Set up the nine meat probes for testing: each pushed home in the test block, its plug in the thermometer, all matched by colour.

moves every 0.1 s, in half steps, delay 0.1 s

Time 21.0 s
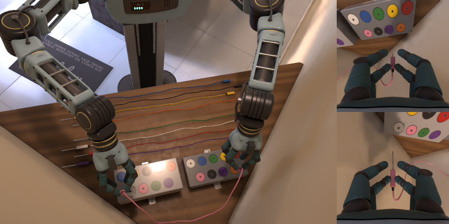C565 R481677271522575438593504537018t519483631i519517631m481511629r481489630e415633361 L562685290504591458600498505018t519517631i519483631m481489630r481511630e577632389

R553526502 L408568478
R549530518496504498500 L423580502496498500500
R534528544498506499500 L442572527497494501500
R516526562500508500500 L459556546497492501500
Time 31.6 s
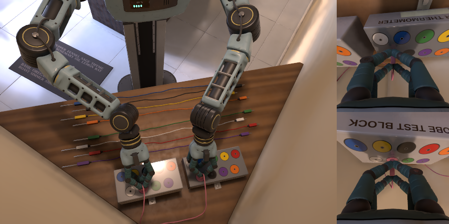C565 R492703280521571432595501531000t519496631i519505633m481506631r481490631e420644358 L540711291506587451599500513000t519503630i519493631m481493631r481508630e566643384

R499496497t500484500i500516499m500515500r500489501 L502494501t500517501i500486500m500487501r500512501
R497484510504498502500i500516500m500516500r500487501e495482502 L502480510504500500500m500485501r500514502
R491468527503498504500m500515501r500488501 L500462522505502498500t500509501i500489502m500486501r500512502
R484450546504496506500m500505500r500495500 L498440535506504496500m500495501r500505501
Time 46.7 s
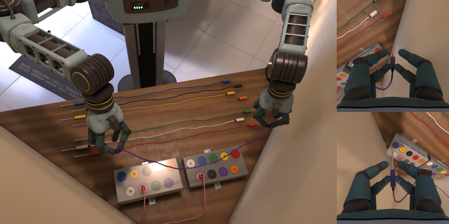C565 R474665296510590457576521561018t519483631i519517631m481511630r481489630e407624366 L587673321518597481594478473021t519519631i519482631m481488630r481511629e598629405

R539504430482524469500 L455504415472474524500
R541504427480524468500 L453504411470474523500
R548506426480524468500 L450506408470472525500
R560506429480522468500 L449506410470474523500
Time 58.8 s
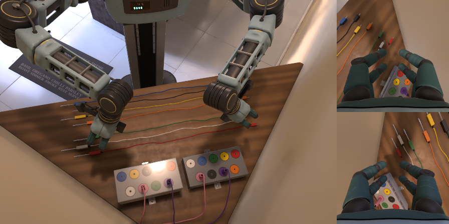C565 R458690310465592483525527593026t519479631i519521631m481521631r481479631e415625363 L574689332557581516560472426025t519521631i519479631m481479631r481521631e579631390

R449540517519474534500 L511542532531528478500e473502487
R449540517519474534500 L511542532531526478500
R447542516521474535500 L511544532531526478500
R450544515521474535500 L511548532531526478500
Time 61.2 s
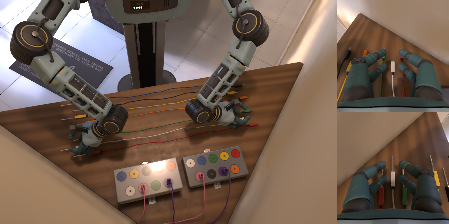C565 R432718314430570486480500598026t519479631i519521631m481521631r481479631e418639359 L584718345586547517520500402025t519521631i519479631m481479631r481521631e573646386

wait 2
R500506504t500504499i500494499m500495499r500505499 L500508500t500497499i500504499m500504499r500496499
R500516504t500515494i500478491m500478491r500522491 L498518499501500498500t500489496i500517494m500517494r500484494
R500524504t500506499i500492498m500492498r500508498 L497526501t500496499i500507498m500507498r500494498
R501526503t500515494i500478490m500478490r500522490 L499528502t500489496i500517493m500517493r500483493
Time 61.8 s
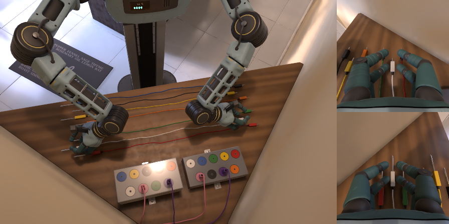C565 R432720314430570486480500598006t519488628i519510628m481510628r481490628e418640359 L584719345587547517520500402011t519514629i519487629m481487628r481513628e572647386

R501522503t500494503i500509504m500509504r500491504 L501524503t500505502i500492503m500492503r500507503
R501518503 L501520503
R501514503 L501512503t500508503
Rr500494502 L499508502
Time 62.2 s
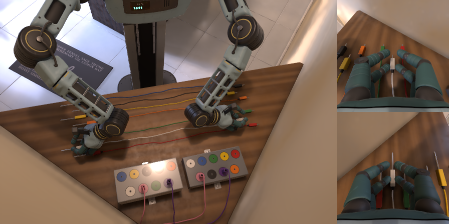C565 R432724314430570486481500598012t519485630i519513630m481514630r481486630e419642359 L584724345587546518520500402016t519517630i519485630m481484630r481515630e570651386

R501504503i500503501 Lm500498501r500502501
hold
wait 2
Rm500492500r500508500
Rm500479491r500521491
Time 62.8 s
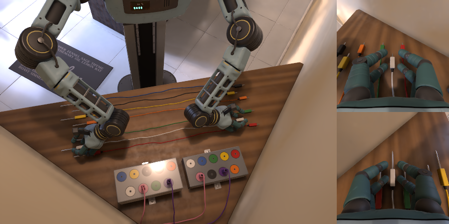C565 R432725314430570486480500598018t519483631i519517631m481517631r481483631e419643359 L584724345587547517520500402021t519519631i519481631m481481631r481519631e570652386

Rm500479490r500521490
Rm500479489r500521489
hold
Rm500480489
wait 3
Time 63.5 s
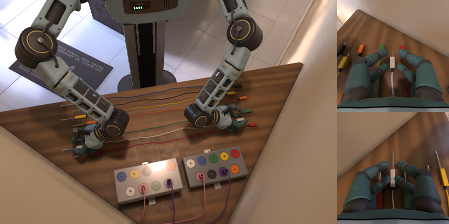C565 R432725314430570486480500598018t519483631i519517631m481511629r481488630e419643359 L584724344587547517520500402021t519519631i519481631m481481631r481519631e570652386

Lm500517496r500483496
Lm500522491r500479491
Lm500521490r500479490
Lm500521489r500479489
hold
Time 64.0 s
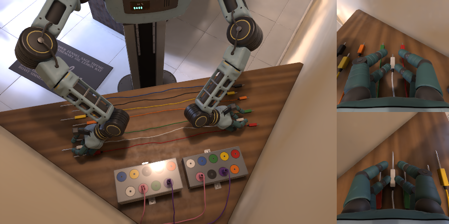C565 R432725314430570486480500598018t519483631i519517631m481511629r481488630e419643359 L584724345587547517520500402021t519519631i519481631m481489630r481511629e570652386

Lr500480489
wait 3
R503484504496506496500 L498484504494496504500
R505466503493510487500 L495466502488492510500
R512444504488516479500 L491444500481484515500
R513430504487520473500 L487430498475480519500
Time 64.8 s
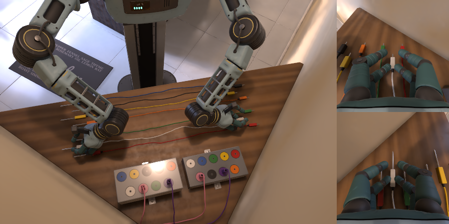C565 R433722314432572486484503599018t519483631i519517631m481511629r481488630e418642359 L583721344585550518522497403021t519519631i519481631m481489630r481511629e571650386

R517420506484522470500 L486420497472476520500
R517416506482524469500 L484416496471474521500
R515416505480526468500 L484416496470474523500
R513418504481526466500 L482418496469474522500
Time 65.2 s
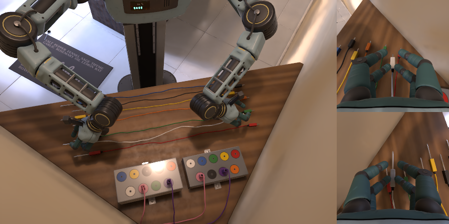C565 R436709315444582487498515599018t519483631i519517631m481511629r481488630e410635362 L581709344575563520536485408021t519519631i519481631m481489630r481511629e578640388

R511424501481526466500 L479426492469474522500
R509428500483526467500 L476434490469472522500
R504434496483526467500 L475442487470472525500
R503436495483524467500 L473448487470474525500
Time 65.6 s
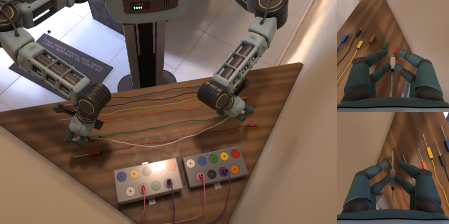C565 R438696315459590484517524596018t519483631i519517631m481511629r481488630e401631367 L577697342563576517553475419021t519519631i519481631m481489630r481511629e584633392

R501438494481524466500 L471450486470474523500
R501438494481524466500e466488528 L469454487469474522500
R501440494481526466500 L469454487469474522500
R504440493481526466500 L469454487469474522500
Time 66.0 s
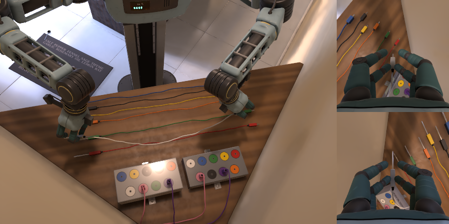C565 R439686313475595479536529589018t519483631i519517631m481511629r481488630e394629373 L571689339549586512568470433021t519519631i519481631m481489630r481511629e587629395

R504440493481524466500 L471454486470474525500
R504440493481524466500 L470454485470474525500
R504440493481524466500 L470456485470474525500
R506442492483526467500 L468456484469474522500
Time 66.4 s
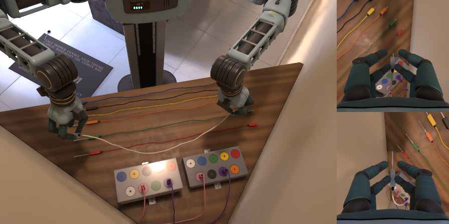C565 R439676311491595471554529579018t519483631i519517631m481511629r481488630e388629378 L565681336535594502581470450021t519519631i519481631m481489630r481511629e590626398

R510446489482524469500 L470458480469474522500
R513450487484522470500 L473462478471476521500
R512466490488516479500 L484474483481484515500
L493486492489492508500
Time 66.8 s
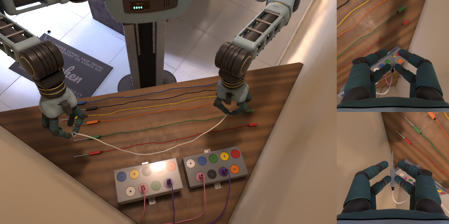C565 R441667309503592462569525567018t519483631i519517631m481511629r481488630e385629381 L560674332523597489591474468021t519519631i519481631m481489630r481511629e592625400

R503494499497502496500
hold
hold
hold
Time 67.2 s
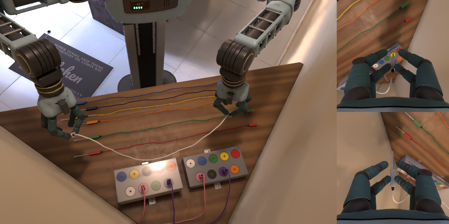C565 R442666308505592460572524565018t519483631i519517631m481511629r481488630e384629382 L559673331522597487592475470021t519519631i519481631m481489630r481511629e592624401

hold
R517494488495506493500 L498496486493494505500
R534490472491512487500 L496494467486488511500e490498493
R553492453487516480500 L498494445482484513500
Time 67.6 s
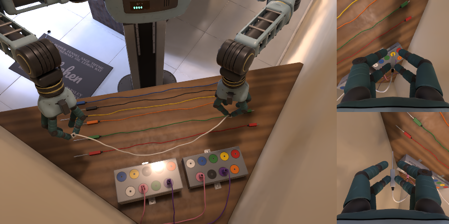C565 R443666307506591459573524564018t519483631i519517631m481511629r481488630e384629382 L559673330521597486593476472021t519519631i519481631m481489630r481511629e592624401

R565496441488516479500e544486462 L503498432479484514500
R578500429487516476500 L505502420479484516500
R587502420486518475500 L505504409476482517500
R594504415484518474500 L505504404475480519500
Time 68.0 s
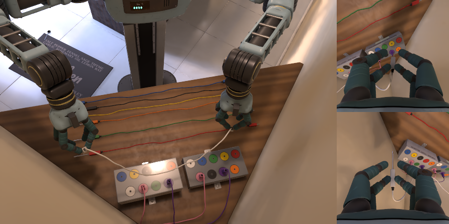C565 R454665296513587452581518555018t519483631i519517631m481511629r481488630e391627376 L559673317514596477597482484021t519519631i519481631m481489630r481511629e589625398

R597504414482520473500 L505504402473480518500
R598504412483520471500 L505504402473480518500
R596504416483520471500 L497504403473480518500
R589506424484516474500 L470508409477482515500
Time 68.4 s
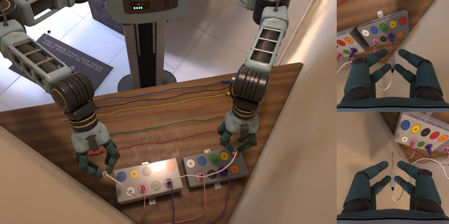C565 R470666280520580443589509544018t519483631i519517631m481511629r481488630e403627367 L559674300507593465600492497021t519519631i519481631m481489630r481511629e582629392

R579510437486514479500 L436514419478484513500
R561512454489510486500e564510479 L408530438484488510500
R540510473492508489500 L394542461488492505500
R518502500494506495500 L399552501492494503500
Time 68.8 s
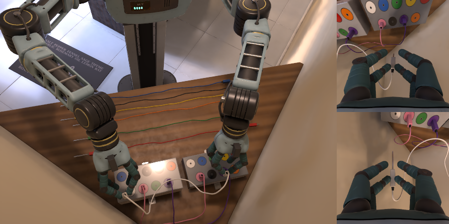C565 R483668269524574437593501537018t519483631i519517631m481511629r481488630e416630361 L549677286503590456600500507021t519519631i519481631m481489630r481511629e568633386

R500496527496506498500 L412552541
R487490552498506499500 L436536584497494501500
R480496566498508499500 L457520608499492502500
R481524560 L473530603
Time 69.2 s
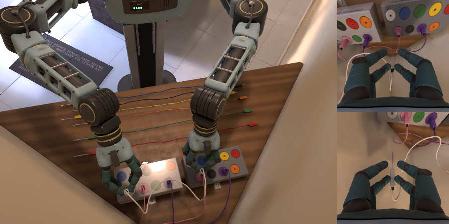C565 R483668273523572434594500533018t519483631i519517631m481511629r481488630e415629362 L535685292505588453599500510021t519519631i519481631m481489630r481511629e567635385

R486558542500506500500 L484554577502496501500
R493584519 L491576540502498501500
R499592502 L498584513
R500584496e509528491 L503574499
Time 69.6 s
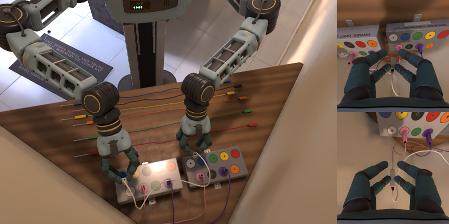C565 R481677279521571433595500530018t519483631i519517631m481511629r481488630e409631364 L532694304506588453599501513021t519519631i519481631m481489630r481511629e577635389

R501570498 L503564499e488524492
R501550503 L502546501e491518496
R501536503 L501532503
R501522503 L501518503
